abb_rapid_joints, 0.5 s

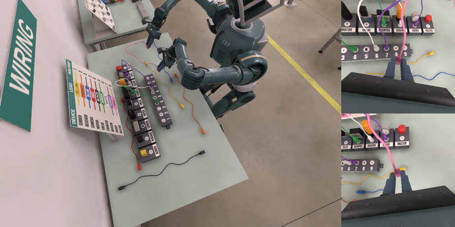R joints 114 60 -113 111 -96 53 30, 531 -235 970, 51 23 -83, 40 -92 0, 15. L joints 107 14 -103 110 -116 78 98, 477 -20 960, 61 -5 -79, -7 -100 1, 15. Torso joints 333. Base. Camera 473 735 1740, -2 -47 -88, -99 14 -5
T_ROB_R: MoveAbsJ [114.3,60.3,-113.3,110.6,-95.5,53.5,29.6], vmax, fine, tool0;
T_ROB_R: g_MoveTo 15.0;
T_ROB_L: MoveAbsJ [106.8,13.7,-103.2,109.9,-116.3,77.9,98.0], vmax, fine, tool0;
T_ROB_L: g_MoveTo 15.0;
Set_torso [332.6];
Set_base [0.0,0.0,0.0];

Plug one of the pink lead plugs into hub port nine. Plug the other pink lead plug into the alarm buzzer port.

T_ROB_R: MoveAbsJ [110.7,59.2,-113.0,112.0,-116.5,48.1,52.3], vmax, fine, tool0;
T_ROB_R: g_MoveTo 0.0;
T_ROB_L: MoveAbsJ [106.3,-0.8,-106.8,98.8,-122.7,88.5,114.3], vmax, fine, tool0;
T_ROB_L: g_MoveTo 0.0;
Set_torso [334.3];
Set_base [-0.1,0.1,0.0];
